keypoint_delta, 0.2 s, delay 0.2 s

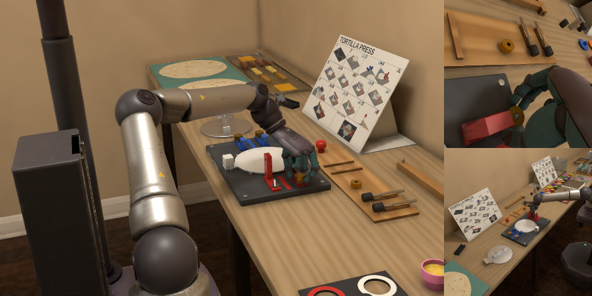R 157 636 1304, 0 100 0, 87 0 -50, 32, tips 14 23 124, 23 71 125, 6 70 125, -10 41 65, -22 40 58. Base. Camera 682, -3 39 92, 100 7 0

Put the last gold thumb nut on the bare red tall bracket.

R506476499495501500506501497t500497500i500502501m500503501r500499501l501500501 B500500500
